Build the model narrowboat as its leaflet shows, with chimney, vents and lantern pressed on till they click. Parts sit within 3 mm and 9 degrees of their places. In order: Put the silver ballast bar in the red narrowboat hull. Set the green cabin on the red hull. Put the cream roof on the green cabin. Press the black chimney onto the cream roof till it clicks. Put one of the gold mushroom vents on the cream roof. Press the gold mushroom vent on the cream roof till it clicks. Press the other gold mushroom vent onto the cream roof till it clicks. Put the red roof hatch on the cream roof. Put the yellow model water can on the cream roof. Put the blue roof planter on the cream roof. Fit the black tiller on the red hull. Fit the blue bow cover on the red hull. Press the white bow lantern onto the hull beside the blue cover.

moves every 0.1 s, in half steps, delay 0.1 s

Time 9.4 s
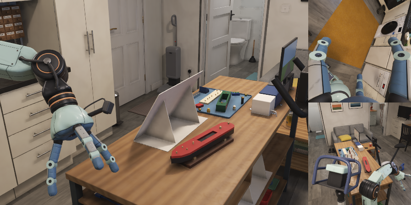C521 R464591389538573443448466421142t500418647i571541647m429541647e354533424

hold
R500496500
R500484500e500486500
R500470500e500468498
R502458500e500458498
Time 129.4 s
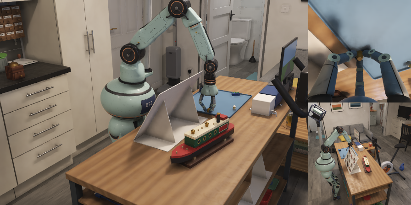C521 R572671661498600498599502490017t500484647i515508647m486508647e533532676

Rt500505497i493496496m508495495
hold
Rm507496496
Ri494497497
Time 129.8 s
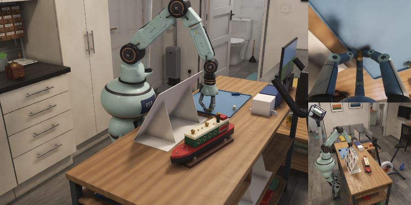C521 R572671661498600498599502490015t500484646i514508646m487508647e533532676

hold
hold
R500494500
R500486500
R498476500
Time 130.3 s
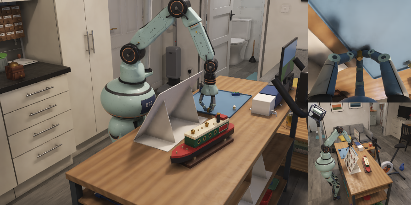C521 R573669661498600498599502490015t500485646i514508646m487508647e532532676

R498470500
R500480500
hold
hold
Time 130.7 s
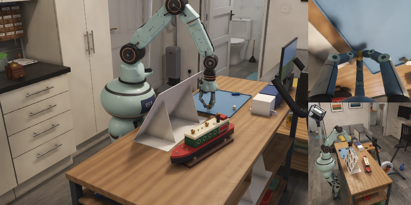C521 R572665661498600498599502490015t500485646i514508646m487508647e530529677

R506488494
R515472487
R528456474500502500500
R538446464498506498500
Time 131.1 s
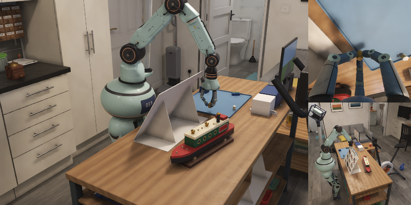C521 R576660658498600498599502489015t500485646i514508646m487508647e528527677

R549434451495510482500
R554428441492514465500
R554430433489520457500
R555432425485526455500
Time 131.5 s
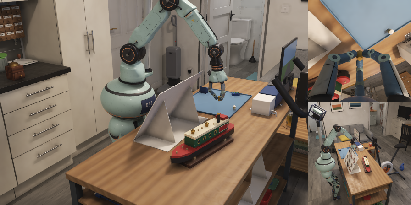C521 R588645646519598492596480479015t500485646i514508646m487508647e520522676

R555438419486526461500
R555444417492526469500
R554446409495526478500
R548450405499526486500
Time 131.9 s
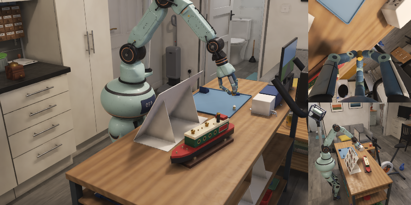C521 R599633630537591481584458465015t500485646i514508646m487508647e517520674

R533456400499528490500
R513462395499528490500
R483474395497526490500
R455486397497526492500
